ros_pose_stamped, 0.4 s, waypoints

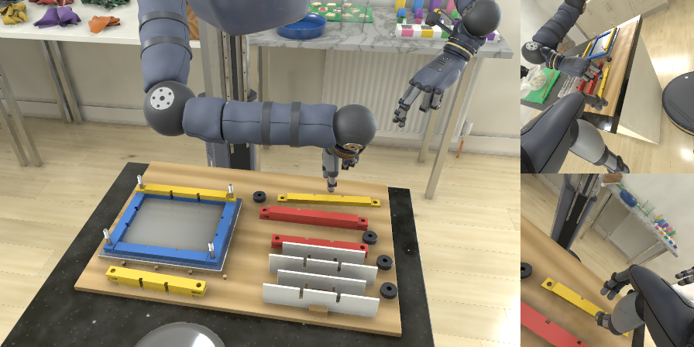R 443 -76 75, 0 0 -100, -77 64 0, 27, tips 15 26 125, 23 68 126, 6 67 125, -10 40 66, -21 39 59. L 440 181 146, 0 0 -100, 5 100 0, 96, tips 15 12 123, 24 -105 124, 6 -106 125, -10 -40 67, -21 -39 60. Base. Camera 930 -574 635, -65 43 -62, 56 83 -2
right_pose: {position: {x: 0.4429, y: -0.0755, z: 0.0747}, orientation: {x: 0.427, y: -0.904, z: 0.000, w: 0.001}}
right_gripper: {position: 0.0271}
right_thumb: {thumb_x: 0.0147, thumb_y: 0.0255, thumb_z: 0.1246}
right_index: {index_x: 0.0234, index_y: 0.0678, index_z: 0.1255}
right_middle: {middle_x: 0.0060, middle_y: 0.0675, middle_z: 0.1252}
right_ring: {ring_x: -0.0100, ring_y: 0.0402, ring_z: 0.0657}
right_little: {little_x: -0.0210, little_y: 0.0392, little_z: 0.0594}
left_pose: {position: {x: 0.4400, y: 0.1808, z: 0.1462}, orientation: {x: -0.027, y: -1.000, z: -0.001, w: 0.001}}
left_gripper: {position: 0.0960}
left_thumb: {thumb_x: 0.0151, thumb_y: 0.0123, thumb_z: 0.1230}
left_index: {index_x: 0.0240, index_y: -0.1055, index_z: 0.1243}
left_middle: {middle_x: 0.0060, middle_y: -0.1062, middle_z: 0.1253}
left_ring: {ring_x: -0.0104, ring_y: -0.0400, ring_z: 0.0666}
left_little: {little_x: -0.0212, little_y: -0.0386, little_z: 0.0601}
base: {forward: 0.0000, left: 0.0000, turn_left: 0.000}

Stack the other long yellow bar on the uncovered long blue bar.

right_pose: {position: {x: 0.4430, y: -0.0766, z: 0.0269}, orientation: {x: 0.427, y: -0.904, z: 0.001, w: 0.001}}
right_thumb: {thumb_x: 0.0149, thumb_y: 0.0254, thumb_z: 0.1246}
right_index: {index_x: 0.0234, index_y: 0.0677, index_z: 0.1255}
right_middle: {middle_x: 0.0060, middle_y: 0.0672, middle_z: 0.1252}
right_ring: {ring_x: -0.0101, ring_y: 0.0403, ring_z: 0.0651}
right_little: {little_x: -0.0207, little_y: 0.0393, little_z: 0.0595}
left_pose: {position: {x: 0.4397, y: 0.1804, z: 0.1465}, orientation: {x: -0.027, y: -1.000, z: -0.001, w: 0.001}}
left_thumb: {thumb_x: 0.0151, thumb_y: 0.0120, thumb_z: 0.1231}
left_index: {index_x: 0.0236, index_y: -0.1056, index_z: 0.1243}
left_middle: {middle_x: 0.0055, middle_y: -0.1062, middle_z: 0.1253}
left_ring: {ring_x: -0.0104, ring_y: -0.0400, ring_z: 0.0668}
left_little: {little_x: -0.0208, little_y: -0.0386, little_z: 0.0599}
